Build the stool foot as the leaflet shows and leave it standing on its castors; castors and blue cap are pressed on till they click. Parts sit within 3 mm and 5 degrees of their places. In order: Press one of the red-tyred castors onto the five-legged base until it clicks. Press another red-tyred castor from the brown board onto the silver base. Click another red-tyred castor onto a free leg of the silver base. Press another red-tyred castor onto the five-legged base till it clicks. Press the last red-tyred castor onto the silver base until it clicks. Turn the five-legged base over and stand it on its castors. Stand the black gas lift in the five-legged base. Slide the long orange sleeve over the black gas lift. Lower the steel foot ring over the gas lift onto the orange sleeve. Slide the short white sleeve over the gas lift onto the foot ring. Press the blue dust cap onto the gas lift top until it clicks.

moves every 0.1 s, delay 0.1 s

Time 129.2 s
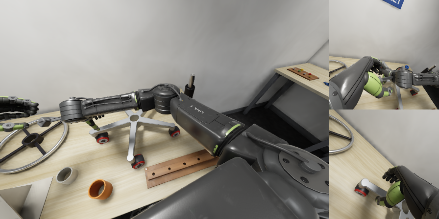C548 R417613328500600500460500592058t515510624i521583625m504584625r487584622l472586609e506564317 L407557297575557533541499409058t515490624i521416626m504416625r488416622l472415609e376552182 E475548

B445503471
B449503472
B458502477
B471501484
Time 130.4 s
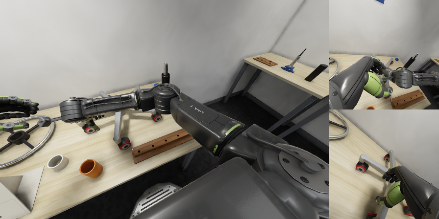C548 R416612329500600501460499592058t515510624i521583625m504584625r487584622l472586609e502564322 L406556297575557534541500409058t515490624i521416626m504416625r488416622l472415609e374552186 E475548

hold
hold
R511497505502498497500t500495500i500504500m500504500r500505500l500503500
R522495511505496494500t500485500i500515500m500515500r500515500l500510497
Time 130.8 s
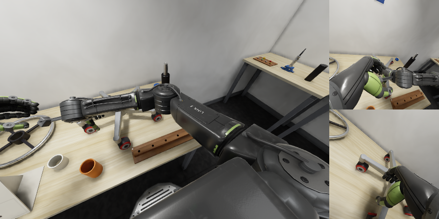C548 R417612329501600501459500591058t515510624i521584625m504584625r487584622l472586609e504564322 L406557298575557534541500409058t515490624i521416626m504416625r488416622l472415609e374552186 E475548

R532494518507494491500
R539494522509492489500t500490500l500507497
R542494524510491488500l500503499e526487516
R541494524510491487500l500501500e525485514
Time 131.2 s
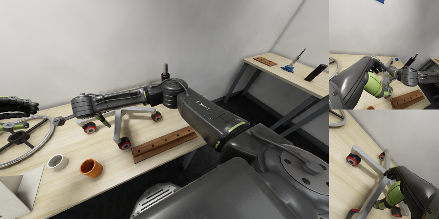C548 R431610338514598514450495586087t515496624i521598626m504598625r487598622l472596606e514560329 L406557298575557534541500409058t515490624i521416626m504416625r488416622l472415609e374552186 E475548

R541494524510492487500e528487513
R542495525510492487500l500501499e529487512
R541495526510492487500
R540496526510492487500
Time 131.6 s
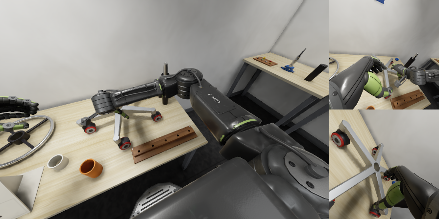C548 R449607350529590531438493578088t515495624i521598626m504598625r487599622l473597606e527553334 L406556298575557534541500409058t515490624i521416626m504416625r488416622l472415609e374553186 E475548

R540497527510492488500
R539499528510492488500e530491506
R538500529511492488500e528491504
R536500531512492488500e527492503
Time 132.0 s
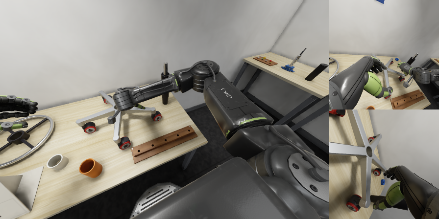C548 R466607363540578549427494569088t515495624i521598626m504599625r487599622l472599605e540550337 L406556298575557534541500409058t515490624i521416626m504416625r488416622l472415609e374552186 E475548

R533504532511493488500e523496502 Le500501500
R529505535512493488500e519499501
R523509536512493488500e511502500 Le500503501
R517509535512494488500
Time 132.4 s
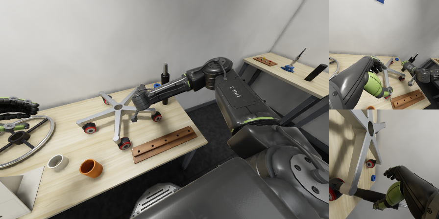C548 R479609379546559566419497559088t515495624i521598626m504599625r487599622l472599605e548550337 L406557297575557534541500409058t515490624i521416626m504416625r488416622l472415609e374552186 E475548

R514510531511494487500
R513507527511494487500
R515504522510495487500
R517502518509495487500
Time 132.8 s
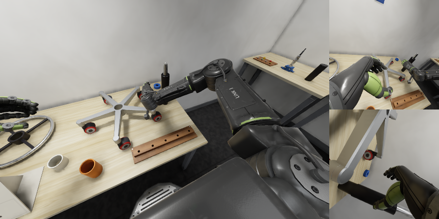C548 R485612392549538578414504552088t515495624i521598626m504599625r487599622l472599605e548551337 L406557297575557534541500409058t515490624i521416626m504416625r488416622l472415609e374552186 E475548

R515500514507495489500e507505500
R512500509505496491500e509507500 Le499503502
R507500504
R503498501
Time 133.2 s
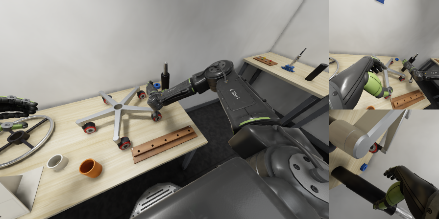C548 R491611398549523584413513547088t515495624i521598626m504599625r487599622l472599605e551553337 L406556297575557534541500409058t515490624i521416626m504416625r488416622l472415609e374552186 E475548

hold
hold
hold
hold
R510502510t500506500i500495500m500494500r500496500l500494503
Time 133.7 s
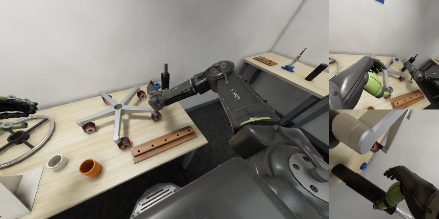C548 R491611398549523584413513547088t515495624i521598626m504599625r487599622l472599605e551553337 L405556297575557534541500409058t515490624i521416626m504416625r488416622l472415609e374552186 E475548

R519505521
R523506524t500506500i500496500r500495500
R520505523t500504500i500496500m500496500r500495500e514509498
R516505521t500509500i500496500e511510498
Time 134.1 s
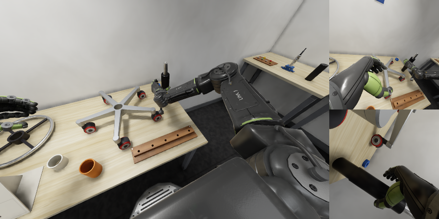C548 R499614408549523584413513547075t515502624i521593626m504592625r487593622l472593608e557556337 L406556297575557534541500409058t515490624i521416626m504416625r488416622l472415609e374552186 E475548

R514504520t500501500i500498500
R512505519l500499501
R511503517
R508502510l500499500
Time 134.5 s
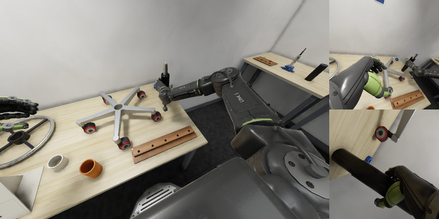C548 R504617417549523584413512547072t515504624i521590626m504590625r487591622l472592608e558558336 L406557297575557534541500409058t515490624i521416626m504416625r488416622l472415609e374552186 E475548

hold
Rl500502499
Rt500506500i500496500m500495500r500495500l499497500
Rl499497500
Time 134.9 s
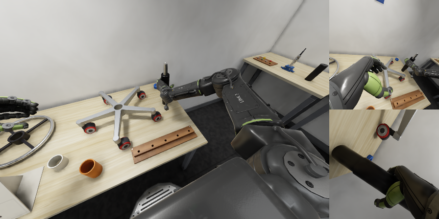C548 R505617417549523584413512547070t515504624i521590626m504589625r488590622l473587610e559559336 L406557297575557534541500409058t515490624i521416626m504416625r488416622l472415609e374552186 E475548

R501499500t500506500i500496500m500495500r500495500l499498500
Rt500505500i500496500m500495500r500495500l499502499
Rt500505500i500496500m500495500r500495500l499505498
Rt500504500i500496500m500495500r500495500l499508498
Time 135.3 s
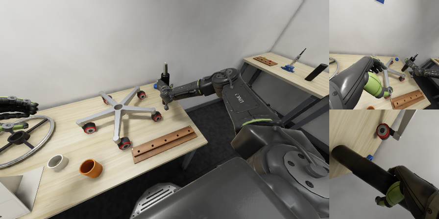C548 R505617417549523584413512547057t515512624i521584626m504582625r488583622l473583611e559559336 L405557297575557534541500409058t515490624i521416626m504416625r488416622l472415609e374552186 E475548

Rt500504500i500496500m500495500r500495500
Rt500504500i500495500m500495500r500495500
Rt499504500i500495500m500495500r500495500
Rt499504500i500495500m500495500r500495500
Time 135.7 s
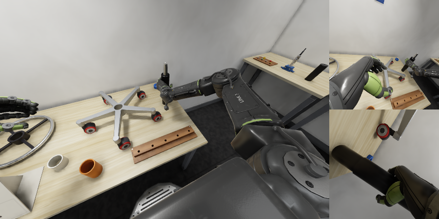C548 R505617417549523584413512547045t515517624i521578626m505576625r488576622l472590609e559559336 L405557297575557534541500409058t515490624i521416626m504416625r488416622l472415609e374552186 E475548

Rt500504500i500495500m499495500r500495500
Rt500499500i500495500m499495500r500495500
Ri500494500m500495500r500495500
Ri500494500m500495500r500495500
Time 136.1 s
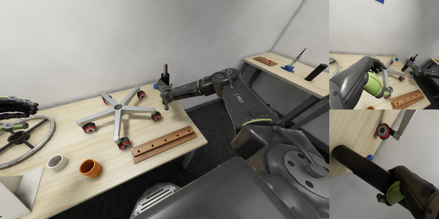C548 R505617417548523584413512547039t515517624i521572626m504570625r488571622l472590609e559559336 L405557297575557534541500409058t515490624i521416626m504416625r488416622l472415609e374552186 E475548

Ri500494500m500495500r500495500
Rt500499500i500494500m500495500r500495500
Ri500494500m500495500r500495500
Ri500494500m500495500r500495500
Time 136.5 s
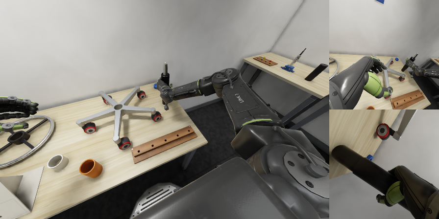C548 R504617417548523584413512547033t515516624i521564626m504563625r488564622l472590609e559559336 L406557297575557534541500409058t515490624i521416626m504416625r488416622l472415609e374552186 E475548

Ri500499500m500495500r500495500
Rm500495500r500495500
Rm500495500r500494500
Rm500495500r500494500
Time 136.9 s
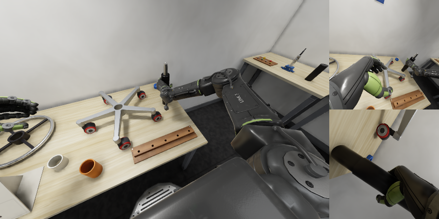C548 R505617417549523584413512547031t515515624i521564626m504558625r488558622l472590609e559559336 L406557297575557534541500409058t515490624i521416626m504416625r488416622l472415609e374552186 E475548

Rm500495500r500494500
Rm500495500r500495500
Rt501508500i500495499m500499500r500499500
Rt502522496i500489496m500497497
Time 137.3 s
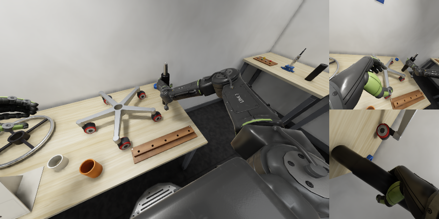C548 R505617417549523584413512547027t515516624i521564626m504552625r488552622l472590609e559559336 L405557297575557534541500409058t515490624i521416626m504416625r488416622l472415609e374552186 E475548

Rt503534491i499483494m501495496l500499500
Rt503533489i499482493m501494496
Rt502528491i499482494m501494498r500499500l500498500
Rt502523493i500483495l500498501
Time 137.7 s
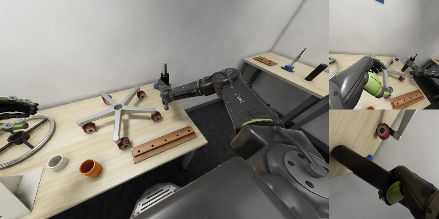C548 R505617418548523584413512547009t515529621i520560624m505546621r488553622l472588609e559559336 L405557297575557534541500409058t515490624i521416626m504416625r488416622l472415609e374552186 E475548

R500499499500500499500i500484495r501494497l500497501
Rt503524493r501494497
Rl501500500
Rt503525492r499500500
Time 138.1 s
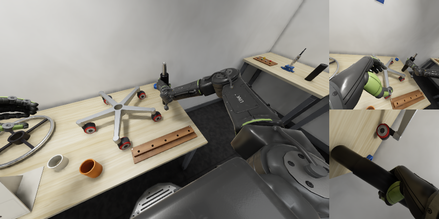C548 R504617418549523584413513547010t515528622i521560624m505546622r488549620l472588610e558559336 L405557297575557534541500409058t515490624i521416626m504416625r488416622l472415609e374552186 E475548

hold
R501494499
R500483499m500497498l500501500
R490473494502498500500t501524493r501499500
R475466486503495501500
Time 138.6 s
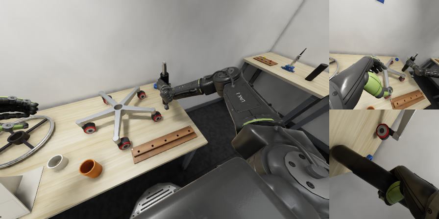C548 R503612416547522585412513546009t517528622i521560624m505545621r488549620l472589609e560556336 L406557297575557533541500409058t515490624i521416626m504416625r488416622l472415609e374552185 E475548

R464468478502493500500e490483502
R460470476502491500500e486483501
R459473477502490499500e487486501
R460475478502489499500e486489501 Le499501502
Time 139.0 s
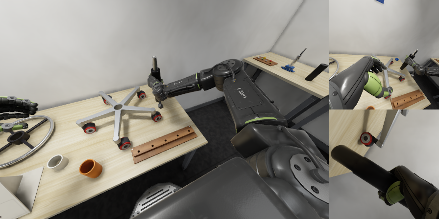C548 R486600407536517592407513534009t517528622i521560624m505545621r488549620l472589609e555549337 L406556297575557534541500409058t515490624i521416626m504416625r488416622l472415609e374552185 E475548

R461474480502489499500i499484495r500498499l501500500e487487500
R460474480501487498500e485486500 Le500498500
R460477479500486497500e485487500
R459474480499485497500e485483499 Le500498501
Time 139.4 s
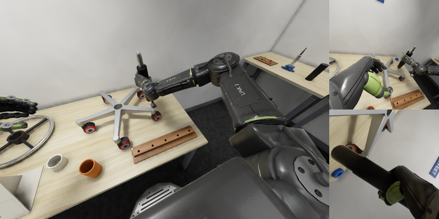C548 R467591399518513597402515516009t517528622i521560624m505545621r488549620l473589609e549545337 L406557297575557534541500409058t515490624i521416626m504416625r488416622l472415609e374552185 E475548

R459478481498485497500e484485498
R459479482498484497500t499524493e484484497
R458478482498484498500e482483496
R459480482497484498500e480485496
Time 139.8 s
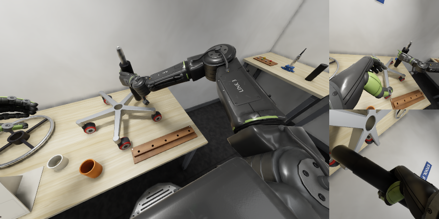C548 R448583391496514599402520493009t516528622i521560624m505545621r488549620l473589609e542538336 L406556297575557534541500409058t515490624i521416626m504416625r488416622l472415609e374552185 E475548

R458482480496486500500e478490496
R458484480495488502500e475492495
R460491479494491503500i499485496l500501500e474499495
R465496480494494505500e475506496
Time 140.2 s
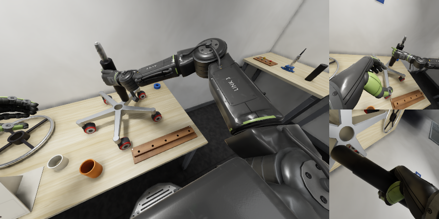C548 R426578382477520595405516474010t516528622i521561624m505545621r488549620l472589609e532535334 L406557297575557534541500409058t515490624i521416626m504416625r488416622l472415609e374552185 E475548

R476504484495497504500e481509497
R491508492e489509499
R501507499e497506500
Re499502500
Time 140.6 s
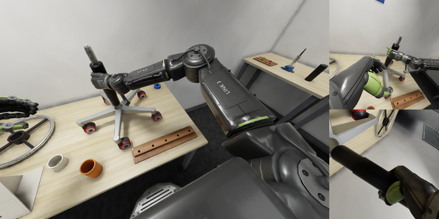C548 R421582379475522594405513472010t516528622i521561625m505545621r488549620l472589609e528540333 L406557297575557534541500409058t515490624i521416626m504416625r488416622l472415609e375552185 E475548

hold
R502496498498500500500
Rt499523494
hold
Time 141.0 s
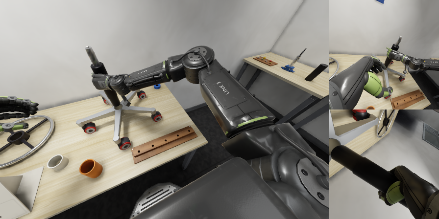C548 R421582379475522594405512472011t515528622i521561625m505545621r488549620l472589609e528540333 L406557297575557534541500409058t515490624i521416626m504416625r488416622l472415609e374552185 E475548

R503500500498500500500
R506507501497500501500
R507512501497500501500
R505513500
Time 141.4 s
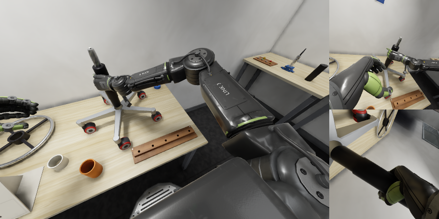C548 R423586379475524594405511472011t515527622i521561625m505545621r488549620l472589609e529543334 L406557297575557534541500409058t515490624i521416626m504416625r488416622l472415609e374552185 E475548

R503511499498500500500
R502511498
R502508498
hold
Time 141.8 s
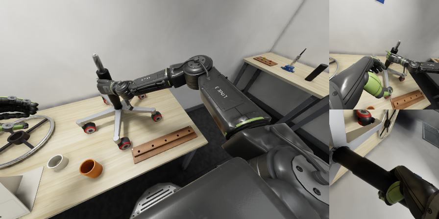C548 R423592379475525593405510471011t515527622i521561625m505545621r488549620l472589609e529548335 L406557297575557534541500409058t515490624i521416626m504416625r488416622l472415609e374552185 E475548

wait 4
R501497498t500524493m500497498r500498499l500502499
hold
hold
hold
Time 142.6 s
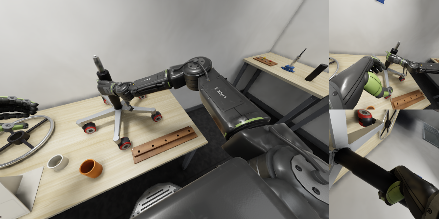C548 R423592379475525594405510471010t515527622i521561625m505545620r488548619l472589609e529548335 L406557297575557534541500409058t515490624i521416626m504416625r488416622l472415609e374552185 E475548

R502508498
R502520498e496516500
R502527499e495523499
R501524499e497520498
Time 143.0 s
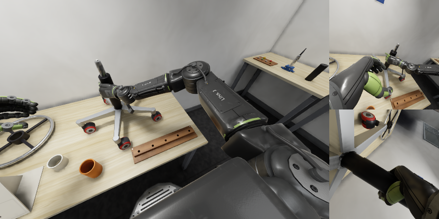C548 R423599379475525594405510472010t515527622i521561625m505545620r488547619l472588609e529554334 L406556297575557534541500409058t515490624i521416626m504416625r488416622l472415609e374552186 E475548

R501518498e496515498
R502513498e497510498
R502506498e497505499
Re496501500
